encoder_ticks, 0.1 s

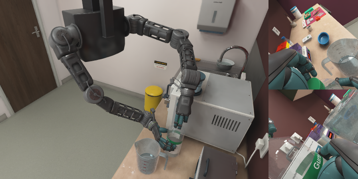R joints 34 -2 -80 45 119 69 29, 631 16 105, 90 44 -4, 44 -90 0, 72, tips 14 3 125, 21 92 128, 4 89 125, -12 90 122. L joints 81 25 -95 73 94 -43 -16, 629 17 237, 0 0 -100, -50 87 0, 48, tips 15 -16 124, 24 -79 125, 6 -78 125, -10 -42 60. Torso joints 542. Base. Camera 923 -544 826, -61 56 -56, 67 74 1
2440,2029,1142,2565,3403,2829,2382,72,14,3,125,21,92,128,4,89,125,-12,90,122,2968,2329,962,2881,3119,1560,1869,48,15,-16,124,24,-79,125,6,-78,125,-10,-42,60,542,0,0,2048

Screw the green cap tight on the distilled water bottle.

2439,2028,1142,2562,3403,2828,2382,57,11,35,122,21,83,129,4,77,124,-12,85,122,3003,2340,908,2953,2930,1588,2219,47,15,-15,124,24,-78,125,6,-78,125,-10,-40,64,542,0,0,2048
